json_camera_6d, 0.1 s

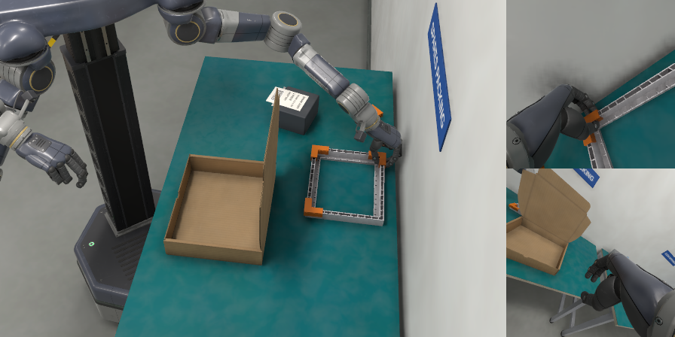R -408 25 1362, 25 72 65, 91 6 -41, 27, tips 15 26 124, 23 67 125, 6 68 125, -10 40 66, -21 39 60. L 379 -22 1752, 0 68 73, -99 -10 10, 14, tips 15 -31 124, 24 -60 126, 6 -60 126, -10 -43 56, -22 -42 51. Base. Camera 1295, 0 -68 -73
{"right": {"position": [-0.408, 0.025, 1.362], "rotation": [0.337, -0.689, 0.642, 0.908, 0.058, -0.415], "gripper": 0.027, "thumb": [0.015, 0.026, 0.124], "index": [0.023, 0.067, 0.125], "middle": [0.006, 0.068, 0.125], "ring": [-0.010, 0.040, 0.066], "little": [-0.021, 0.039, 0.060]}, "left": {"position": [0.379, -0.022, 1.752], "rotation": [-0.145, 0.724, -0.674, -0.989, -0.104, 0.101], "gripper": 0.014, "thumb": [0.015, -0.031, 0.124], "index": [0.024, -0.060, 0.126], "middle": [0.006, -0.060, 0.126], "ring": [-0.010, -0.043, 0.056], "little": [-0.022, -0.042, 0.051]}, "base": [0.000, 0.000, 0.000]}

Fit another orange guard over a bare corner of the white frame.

{"right": {"position": [-0.408, 0.025, 1.362], "rotation": [0.337, -0.689, 0.642, 0.908, 0.058, -0.415], "gripper": 0.026, "thumb": [0.015, 0.026, 0.124], "index": [0.023, 0.068, 0.125], "middle": [0.006, 0.068, 0.125], "ring": [-0.010, 0.040, 0.066], "little": [-0.021, 0.039, 0.060]}, "left": {"position": [0.379, -0.022, 1.753], "rotation": [-0.144, 0.724, -0.674, -0.990, -0.104, 0.100], "gripper": 0.000, "thumb": [0.016, -0.044, 0.120], "index": [0.023, -0.053, 0.123], "middle": [0.006, -0.054, 0.123], "ring": [-0.010, -0.043, 0.055], "little": [-0.021, -0.042, 0.051]}, "base": [0.000, 0.000, 0.000]}
